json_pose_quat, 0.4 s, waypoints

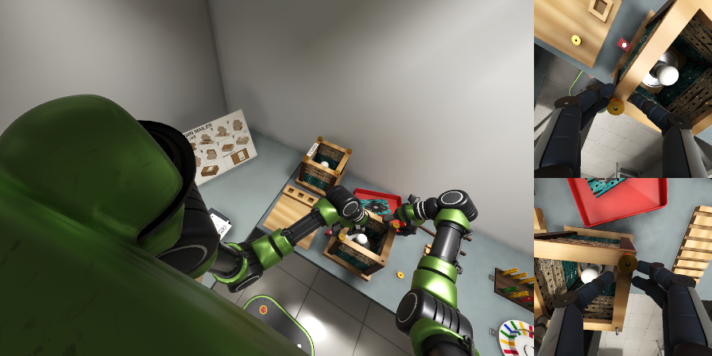R 642 -109 214, 1 0 -100, 34 -94 1, 26, tips 0 -21 145, 12 26 148, -12 19 146. L 505 25 214, -1 0 -100, 59 -81 0, 27, tips 0 20 145, 12 -19 147, -12 -27 148. Base. Camera 88 45 993, 44 38 -82, 66 -76 0
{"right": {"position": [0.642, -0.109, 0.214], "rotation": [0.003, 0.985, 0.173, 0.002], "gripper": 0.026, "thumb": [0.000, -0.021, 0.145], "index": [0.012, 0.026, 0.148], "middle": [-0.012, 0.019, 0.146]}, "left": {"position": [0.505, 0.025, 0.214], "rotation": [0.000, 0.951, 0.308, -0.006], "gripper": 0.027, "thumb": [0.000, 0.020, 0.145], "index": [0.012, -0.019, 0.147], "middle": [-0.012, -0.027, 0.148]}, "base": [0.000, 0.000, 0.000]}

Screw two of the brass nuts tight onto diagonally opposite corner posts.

{"right": {"position": [0.661, -0.107, 0.214], "rotation": [0.002, 0.985, 0.171, 0.000], "gripper": 0.021, "thumb": [0.000, -0.020, 0.145], "index": [0.012, 0.017, 0.146], "middle": [-0.012, 0.019, 0.147]}, "left": {"position": [0.487, 0.021, 0.213], "rotation": [0.000, 0.951, 0.310, -0.003], "gripper": 0.021, "index": [0.012, -0.020, 0.147], "middle": [-0.012, -0.015, 0.145]}}
